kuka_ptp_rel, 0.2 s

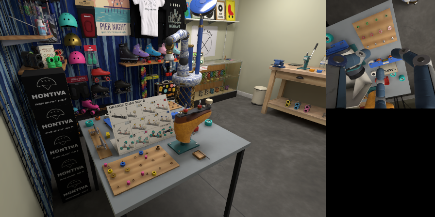R joints -16 29 -28 79 14 76 -104, 564 -27 1111, 0 0 -100, -3 100 0, 46, tips 0 -31 147, 27 16 147, -27 15 147. Torso joints 570. Base. Camera 2084 412 1424, -87 -28 -40, -31 95 0

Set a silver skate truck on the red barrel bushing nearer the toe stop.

PTP_REL {A1 0.04, A2 -0.07, A3 -0.01, A4 0.08, A5 0.00, A6 -0.02, A7 -0.06}
GRIP(45.9)
SET_base({forward -0.1, left -17.7, turn_left 1.03})
